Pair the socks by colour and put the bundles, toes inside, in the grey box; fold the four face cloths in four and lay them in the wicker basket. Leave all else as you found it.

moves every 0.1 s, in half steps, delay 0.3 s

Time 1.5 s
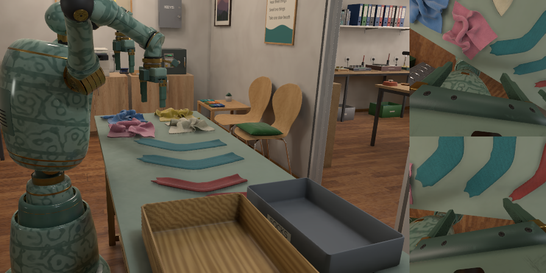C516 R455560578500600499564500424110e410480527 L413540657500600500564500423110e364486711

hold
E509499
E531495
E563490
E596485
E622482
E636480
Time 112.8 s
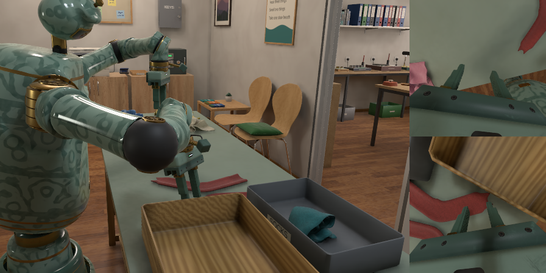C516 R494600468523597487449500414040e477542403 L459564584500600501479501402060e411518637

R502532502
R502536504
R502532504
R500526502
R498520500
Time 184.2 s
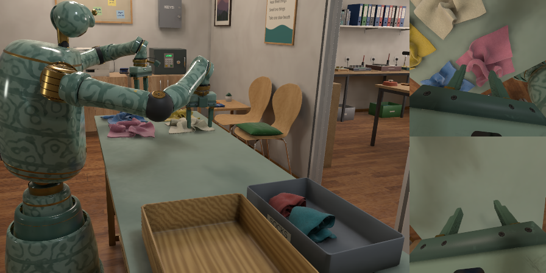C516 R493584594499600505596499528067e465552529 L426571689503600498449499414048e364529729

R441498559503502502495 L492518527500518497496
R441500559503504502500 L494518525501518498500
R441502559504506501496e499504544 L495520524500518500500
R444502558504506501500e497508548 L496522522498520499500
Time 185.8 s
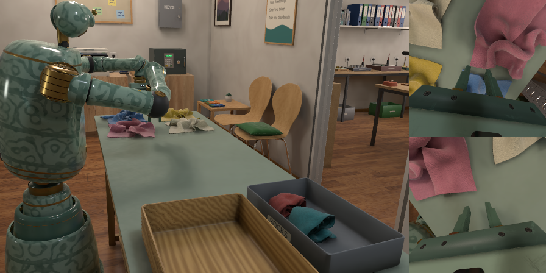C516 R444595649498599515599500514030e456559571 L422594709503600492409500460033e350541731

R490504510 L498506503500502500497
hold
R501500498
hold
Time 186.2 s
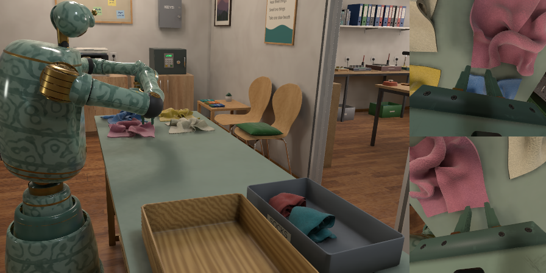C516 R438599657498599517599500511030e452561578 L421599710503600491405500468031e349542731

hold
hold
R502516501497498500500 L499514494503502500500
R502532504496498499500 L498532489503504500500
R501536506496498499500 L497536488502504501500
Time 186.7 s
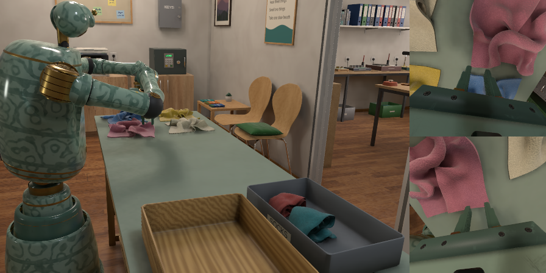C516 R438599657498599517599500511030e452561578 L421599710503600492405500468030e349542731

R502532504496496499497 L497532490502502501500
R503528502496496499500 L499526492503502500500
R502524501496498499500 L498524493503502500500
R499520502 L498520496503502500500
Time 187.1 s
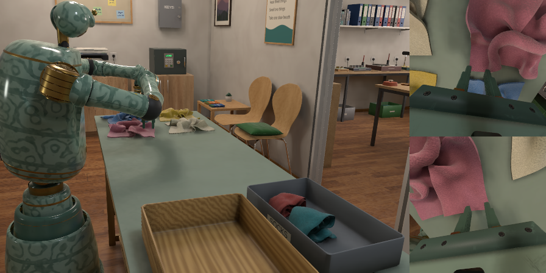C516 R438605658498599514599500513028e449564579 L421605708502600493405500470030e350544731

R500516500498500499500 L498516499
R500514500 L500514500
R500512500 L500512500
R498510499 L498510499500500500497
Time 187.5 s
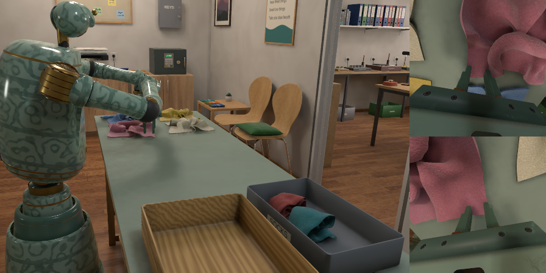C516 R439611658498599511599500514027e448566581 L421611707502600495404500472030e351546730

R498506499 L498508499500500500496
R500504500 L500508500
hold
hold
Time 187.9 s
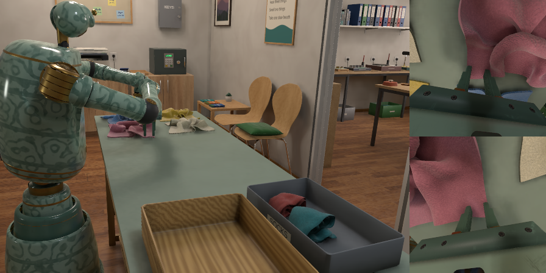C516 R439613658499599511599500515027e447567580 L421613707502600495404501472026e351546730

hold
L500508500500500500503
hold
L500508500500500500497
hold
R498504499499500502494 L497508500500500500494
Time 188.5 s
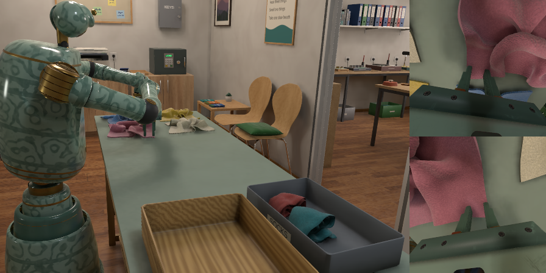C516 R439613658499599511599500515027e447567581 L421613707502600495404501472029e351546730

R496504499 L496508499
R494504498500500500490e496510499 L494508498499500502494
R494504498 L494508498
R493504500499500502494 L493508500500500500493
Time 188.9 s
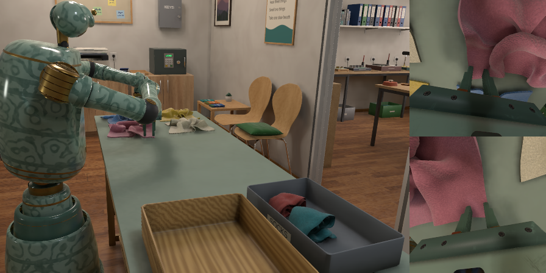C516 R439613658499599510599500515022e447567581 L421613707502600495404501472022e351546730

R493504500 L491508498
R493502500500500500495 L491508498499500502497
R491502498 L490508497
R493502500500500500495 L491508498499500502495
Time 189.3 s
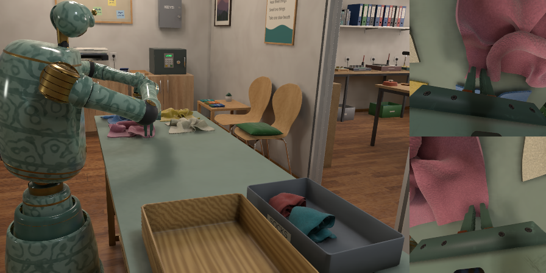C516 R438613658499599510599500515012e447568581 L420613707502600495404501472010e350546730

R493502500499500502495 L490506497
hold
R496502499
hold
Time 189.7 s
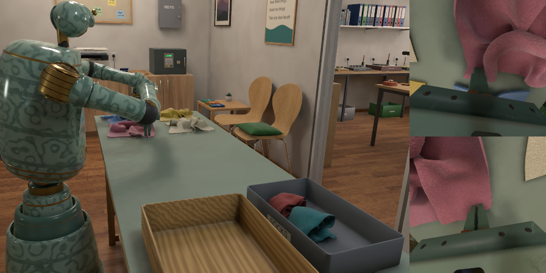C516 R437613658499599510599499515004e447568581 L419613707502600495404501472000e349546730

R497502500500500500490
R497502500
hold
hold
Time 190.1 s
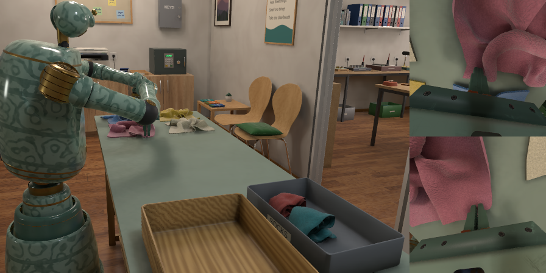C516 R436613658499599510599500515003e447568581 L419612707502600495404501472000e349546730

hold
L496492499502500501510
L494478498502500501525
L496470499
L496468499499500502520
L496466499
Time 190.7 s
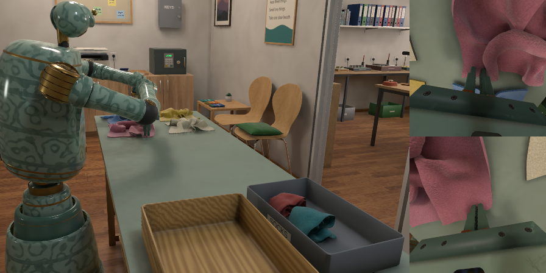C516 R436613658499599510599499515003e447568581 L418610707502600495404501472025e348545731

L494470498
L496482499
L498494499
hold
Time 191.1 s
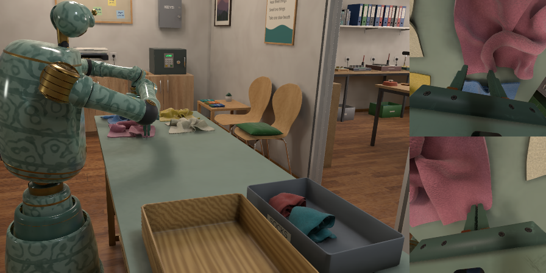C516 R436613658499599510599499515003e447568581 L417603706502600495404500472045e347543731

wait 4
L499500502
hold
hold
hold
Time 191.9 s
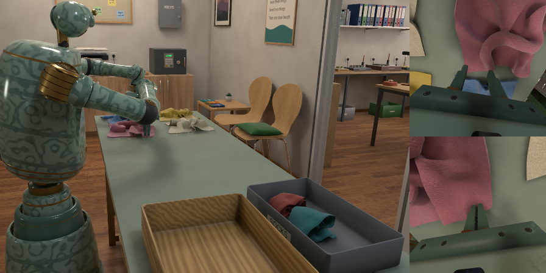C516 R436613658499599510599499515003e447568581 L417603706501600495404500472045e347543731

L509514504499490502500
L520528510498478503500
L519530512498474506500
L514524508498476506500
L509520504498482503500
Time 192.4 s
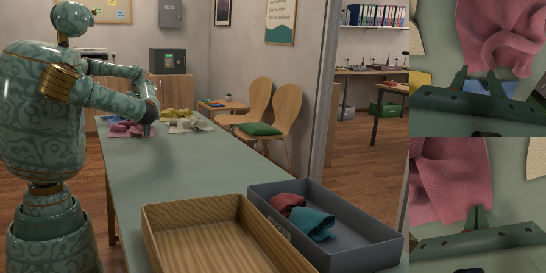C516 R436613658499599510599499515003e447568581 L419605707501600494406499466045e350544731

L503518502499490502500
L500516500
L500514500
L500512500
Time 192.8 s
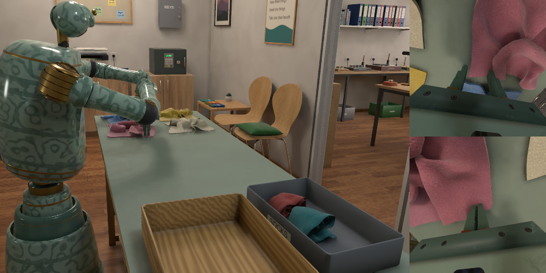C516 R436613658499599510599500515003e447568581 L422611709498600492412494452045e353546730

L498508499
L497508500
hold
hold
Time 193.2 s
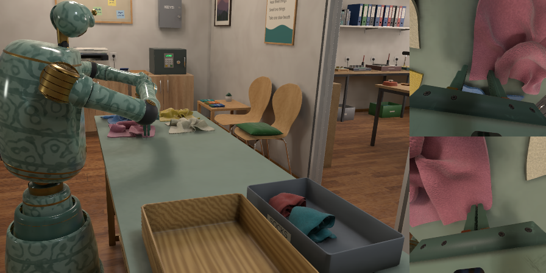C516 R436613658499599510599499515003e446568581 L422613709498600492413494451045e353547730

L496508499499500502494
L494508498499500502489
L492508497
L492508497500500500492
L491508496
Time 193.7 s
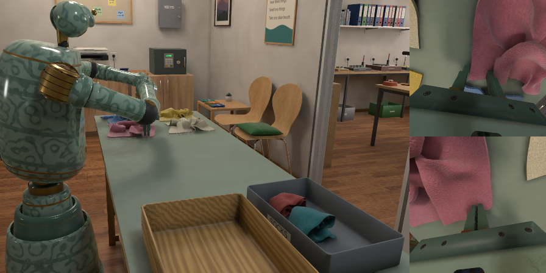C516 R436613658499599510599499515003e446568581 L421613709498600492413494451034e353547730

L492508497500500500496
L491508496
L492508497500500500494
L491508496
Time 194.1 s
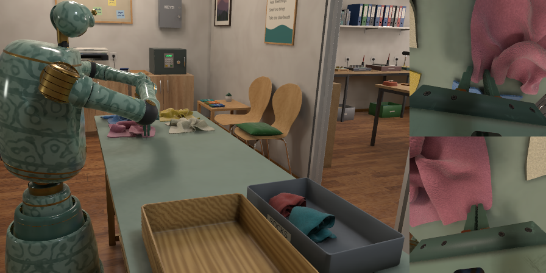C516 R436613658499599510599500515003e446568581 L420613708498600492413494451022e352547730

L492508497500500500495
L491508496
L492508497500500500497
L491508496
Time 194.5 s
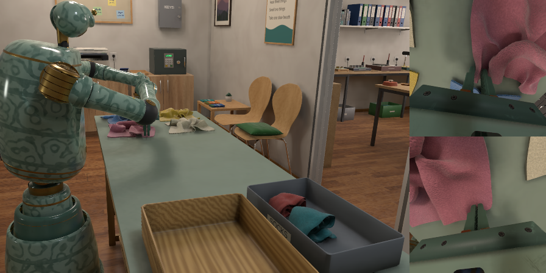C516 R436613658499599510599499515003e446568581 L419613707498600492413494451010e351546730

L492508497
L491508496
L491508496
hold
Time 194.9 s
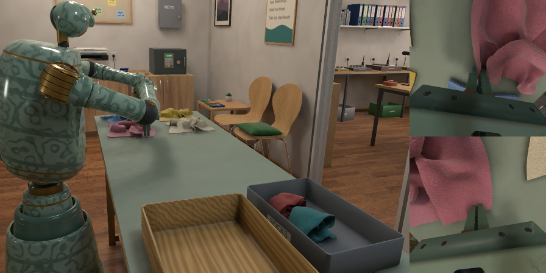C516 R436613658499599510599500515003e446568581 L418613707498600493413495451006e350546730

hold
hold
R495488496500498500500 L492494497499504502500
R493476492499496502500 L491480496500506500500
R493468490497496500500 L494470495502506497500
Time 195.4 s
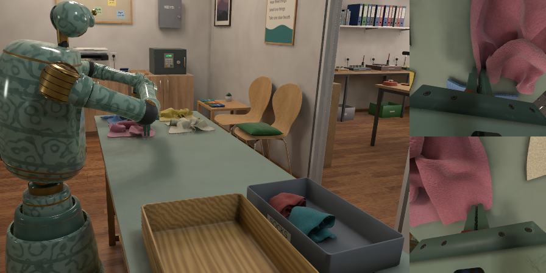C516 R436613658499599510599500515003e446568581 L418613707499600493413495451006e350546730

R491468488497494500500 L496468495502506497500
R494468488497494500500 L498468493501508498500
R495470486497494500500 L498468493501508498500
R495470486498494499500 L497470490501506498500
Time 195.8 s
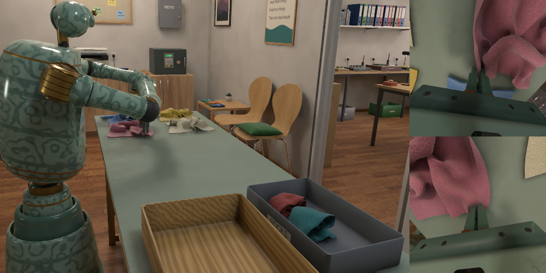C516 R434607656499600509598500518003e449564580 L416607706500600494411497455006e348544731

R496472485498494499500 L497470490501506498500
R495472484499494502500 L498470489500508497500
R496472482499494502500 L500472487500508497500
R499472482498494499500 L500472487501506498500
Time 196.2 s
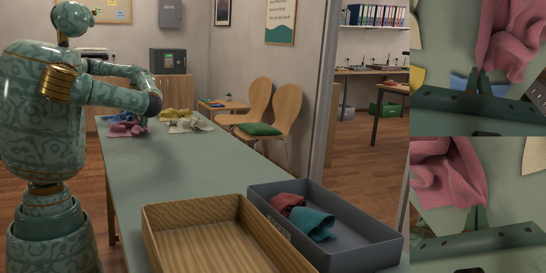C516 R434600653499600508598499522003e451559579 L416601704501600495409498460006e347543731

R499474482498494499500 L500474487501506498500
R500484487 L499484492
R499494494
L501500498
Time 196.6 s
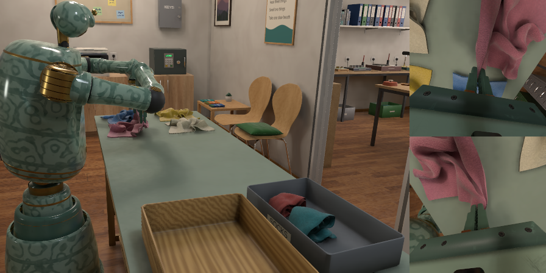C516 R433595649499600507597500526003e454555577 L416595702502600495406500465006e347541731

hold
R500500500500498500500
hold
R498496499 L498496499
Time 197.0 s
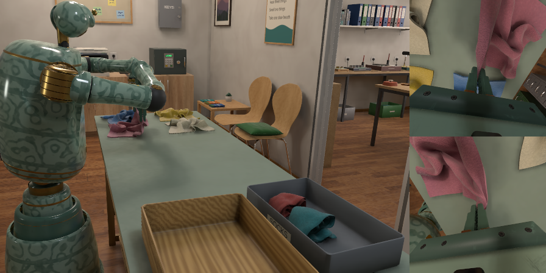C516 R433594649498600507597500526003e454554577 L416594701502600495406500465006e347541731

R502476491500500497500e504486498 L501476496502502497500
R505452484499498492500e511464496 L503452490505502494500
R507442480500498490500 L506440485504500491500
R508440479501498488500 L509440484504500491500
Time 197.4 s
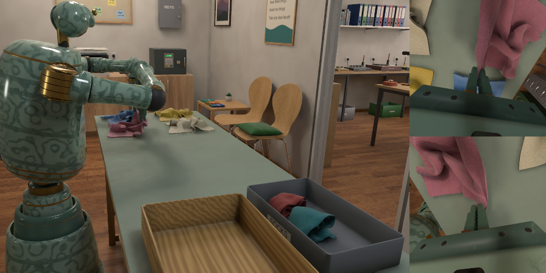C516 R434592648499600507596499526003e455553576 L416592701503600496406501465006e347541731

R510442477498496489500 L509442484506502492500
R512444477498496489500 L510444483506502492500e514478501
R512446477498498489500 L512446481504502491500
R514448475498498489500 L512448481506502492500
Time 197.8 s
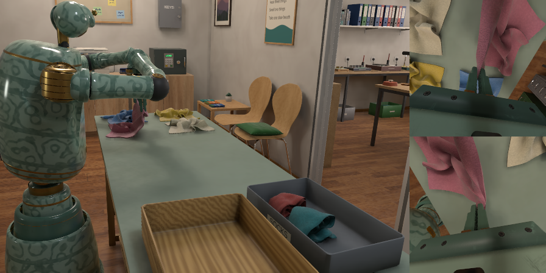C516 R436579644507599507596491528003e458541574 L418579698510600500406509466006e349538731

R515452474501498488500e506460482 L513450480506500492500
R518454473501498488500 L516452479506500489500
R518456473498498489500 L516456479506502489500
R516458472498498489500 L514458478506502492500
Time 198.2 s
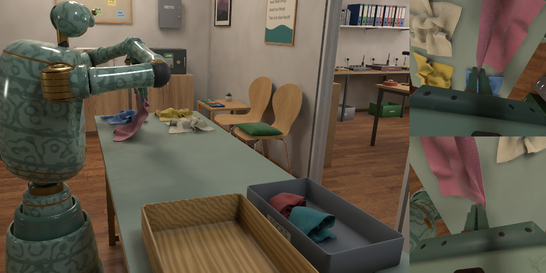C516 R439567639516598508594483529003e460530570 L421567694517599504407517468006e354533731

R518460473500500490500 L515460476505500494500
R522462471502500491500 L519462474503500492500
R523464470502500494500 L522464474502500494500
R524464468502500494500 L524464475502500494500
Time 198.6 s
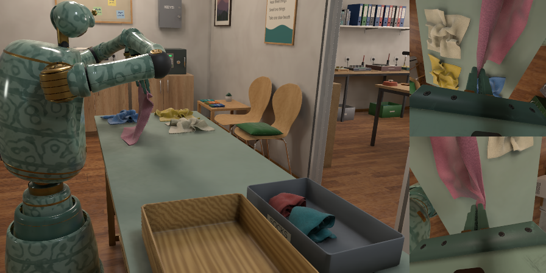C516 R443558633523597508592476530003e460521564 L424558689523597508408525469006e360528730

R528466469502500491500e505486466 L525464474502500494500
R530466470502500491500 L527466470500500493500
R531468468500500493500 L532466471502500491500
R532468467502500494500 L533468470503500492500
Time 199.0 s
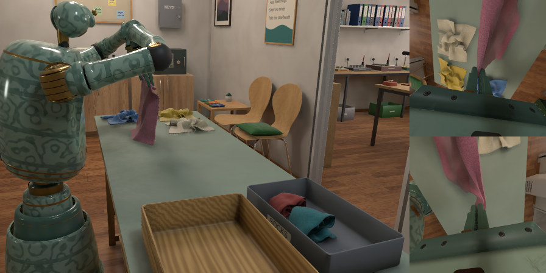C516 R449550626528596510591470530003e462517556 L430550683527596509409529470006e368523727

R535468466503500492500e501480456 L536468469502502494500
R538470466502500491500e499474452 L537468468502500494500
R539472464500502493500e499486457 L538470466503500492500
R542472464502502494500 L541472466503500492500
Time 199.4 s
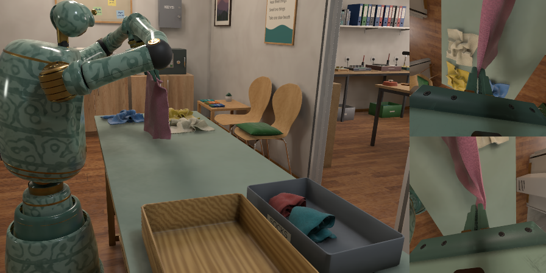C516 R456543619532594511589466530003e462513547 L437543676532594511411534470006e377517723

R545474463503500492500 L544474465503500492500
R546476462502500491500 L545476463502500491500
R546476462502500491500e497496458 L545478463502500491500
R549478461503500492500e496498455 L548478463503500492500
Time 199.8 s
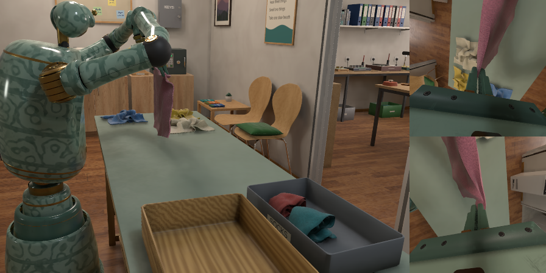C516 R465537611536592513588461529003e462512538 L446537669537592513413539471006e386512717

R550480460503502492500 L549480461502500494500
R547484460500502493500 L546484462502500494500
R531490476 L531490476502500494500
R510496493500500497500
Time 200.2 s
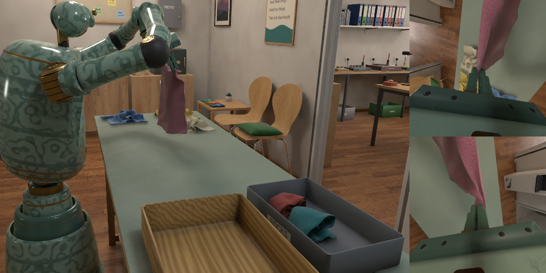C516 R476533602541590514585457528003e462513528 L457533660541590514414543471006e396509709

hold
R497498500
hold
E497498
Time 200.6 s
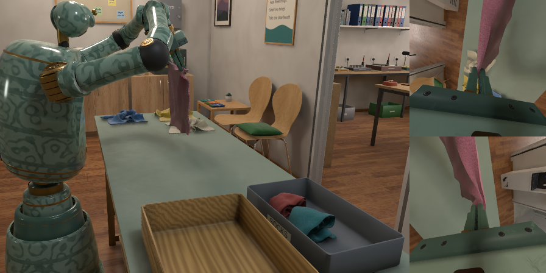C516 R480531599543589514585455528003e462514526 L461531657543589515415545472006e399508705

E480491
E455479
E435471
E434470
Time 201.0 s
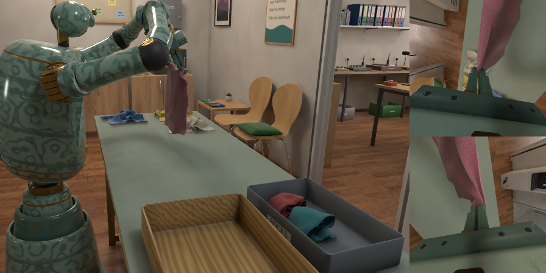C516 R480531599543589514585455528003e462513526 L461532657543589515415545472006e399508706

E454479
hold
hold
hold
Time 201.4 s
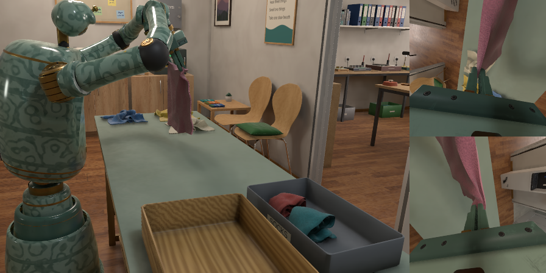C516 R480531599543589514585455528003e462513526 L461532657543589515415545472006e399508706

hold
hold
hold
hold
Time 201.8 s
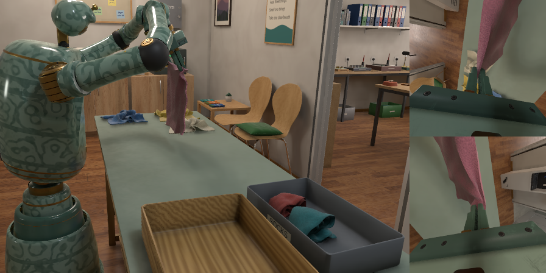C516 R480531599543589514585455528003e462513526 L461532657543589515415545472006e399508706

hold
hold
hold
hold
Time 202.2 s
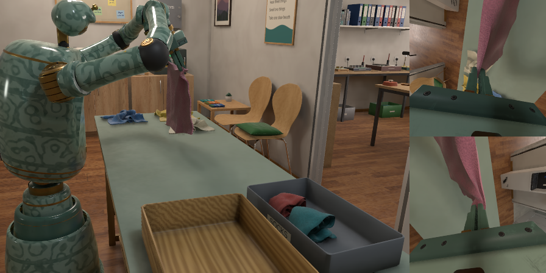C516 R480531599543589514585455528003e462513526 L461532657543589515415545472006e399508706

hold
hold
hold
hold
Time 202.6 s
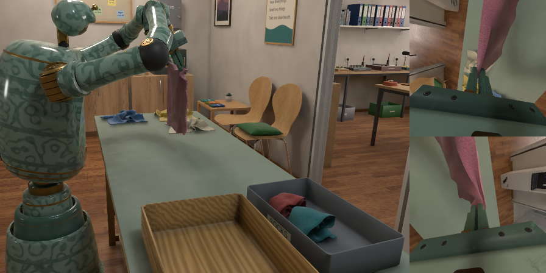C516 R480531599543589514585455528003e462513526 L461532657543589515415545472006e399508706

hold
hold
hold
hold
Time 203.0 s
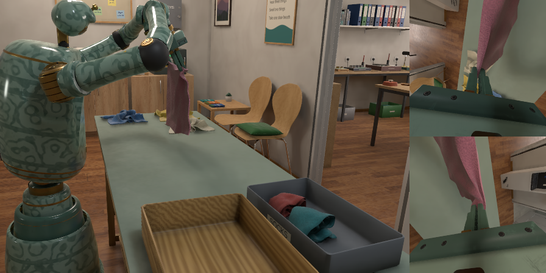C516 R480531599543589514585455528003e462513526 L461532657543589515415545472006e399508706

hold
hold
R521510505 L520506509
R540522512 L541512516
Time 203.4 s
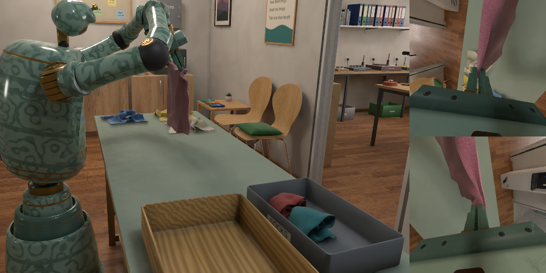C516 R480531599543589514585455528003e462513526 L461532657543589515415545472006e399508706

R546528514 L545516517
R539526509 L535516514
R527524507 L526514511
R521524505e508538507 L520516509
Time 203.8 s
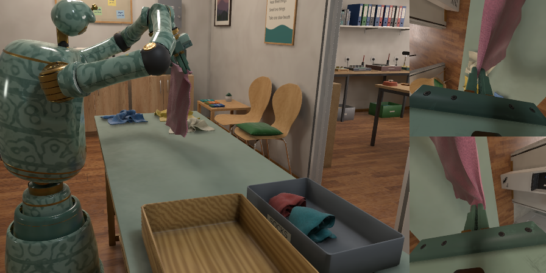C516 R487536601542590514585456529003e464519528 L468534660542589514415545472006e402512705

R518526504 L516518508
R512526502 L511518506
R504524499 L503518503e505524504
R495524496500500500500 L494520500500500500500
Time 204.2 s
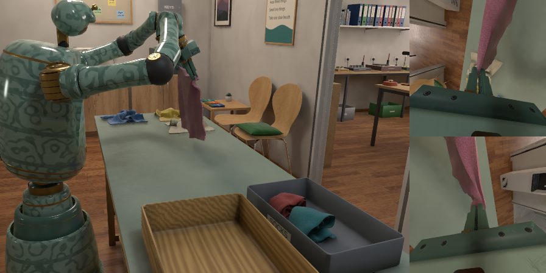C516 R493542603542590514585455529003e465526530 L473538662543589514415545472006e405516704

R486524493499500502500 L484522497499500502500
R476524490499502504500 L477522494499500504500
R468524487499502504500 L469524492499500504500
R464526488499500504500 L463526490501500504500
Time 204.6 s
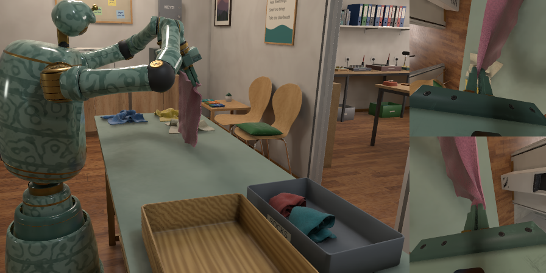C516 R492547603542590514585456529003e466530529 L472543662542590514415544472006e405520705

R464526488499500504500 L463528490501500504500
R465524486497500503500 L463526490499500504500
R467524486496500505500 L465524490498500506500
R468522487497502508500 L467524491497500508500
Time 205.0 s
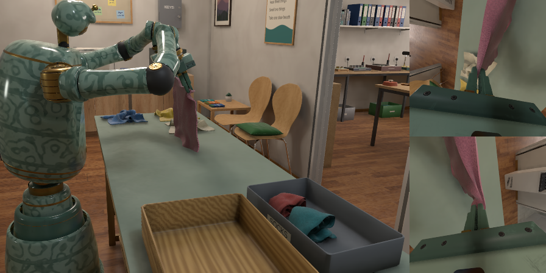C516 R485553600539591514586458529003e465531525 L466549659540591513414542472006e403521708

R468524487497502508500 L469524492497500508500
R468524489496500505500e499510496 L469522492500500506500
R468522489496500505500e499510496 L467522491500500506500
R468522487497500508500 L467522491497498508500
